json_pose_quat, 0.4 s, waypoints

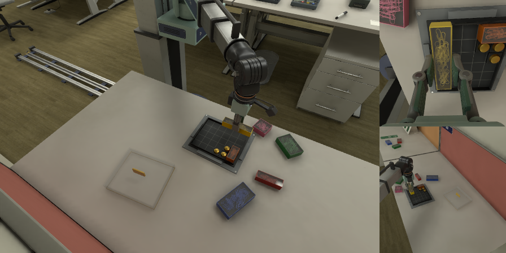R 538 -492 73, 1 0 -100, 0 -100 0, 26. Camera 642 -978 648, -34 53 -78, 86 52 -2
{"arm": {"position": [0.538, -0.492, 0.073], "rotation": [0.001, -1.000, 0.002, -0.004], "gripper": 0.026}}

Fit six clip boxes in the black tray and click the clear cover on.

{"arm": {"position": [0.525, -0.488, 0.068], "rotation": [0.002, -1.000, -0.002, 0.000], "gripper": 0.020}}
